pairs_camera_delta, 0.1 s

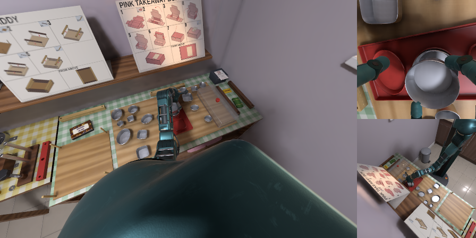R -31 -112 846, 8 29 95, -32 91 -25, 88, tips 0 -51 153, 46 27 153, -46 27 153. Base. Head -42 59. Camera 772, 0 -52 -85

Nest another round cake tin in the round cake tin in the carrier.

position x=+1 y=+2 z=+2 grip=-15 thumb thumb_x=+0 thumb_y=-3 thumb_z=+0 index index_x=-9 index_y=-5 index_z=-1 middle middle_x=+9 middle_y=-5 middle_z=-1 | base forward=+0 left=+0 turn_left=+0.0
